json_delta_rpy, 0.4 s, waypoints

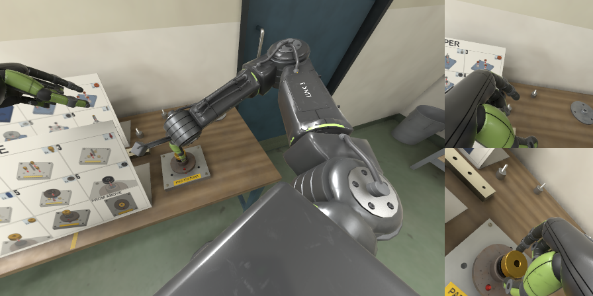R 427 -130 999, -1 0 -100, 99 -14 -1, 26, tips 15 19 124, 15 75 125, 7 45 62, -10 43 56, -22 42 51. L 523 16 1236, 0 -73 -68, -100 -1 0, 40, tips 15 -9 124, 15 -85 125, 6 -43 74, -10 -40 66, -22 -39 59. Base. Head -39 51. Camera 83 -47 1421, 49 -40 -78, -63 -78 0

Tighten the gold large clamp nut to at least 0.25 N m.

{"right": {"position": {"x": -1.3, "y": -1.6, "z": 0.0}, "rotation": {"roll": 0.5, "pitch": 0.2, "yaw": 43.2}, "grip": 0.31, "thumb": {"thumb_x": -0.4, "thumb_y": -2.8, "thumb_z": 0.1}, "index": {"index_x": -0.2, "index_y": 2.7, "index_z": 0.1}, "middle": {"middle_x": 0.0, "middle_y": -0.3, "middle_z": 7.5}, "ring": {"ring_x": 1.0, "ring_y": -3.5, "ring_z": 5.4}, "little": {"little_x": 0.9, "little_y": -2.2, "little_z": 6.3}}, "left": {"position": {"x": 0.2, "y": -0.6, "z": -0.5}, "rotation": {"roll": 0.1, "pitch": 0.0, "yaw": 0.0}, "thumb": {"thumb_x": 0.0, "thumb_y": -0.6, "thumb_z": -0.2}, "middle": {"middle_x": 0.0, "middle_y": -0.6, "middle_z": -0.5}, "ring": {"ring_x": 0.0, "ring_y": 0.1, "ring_z": -0.1}, "little": {"little_x": 0.7, "little_y": -0.1, "little_z": -0.5}}, "base": {"forward": -0.1, "left": 0.2, "turn_left": 0.0}, "head": {"pan": 0.1, "tilt": 0.0}}
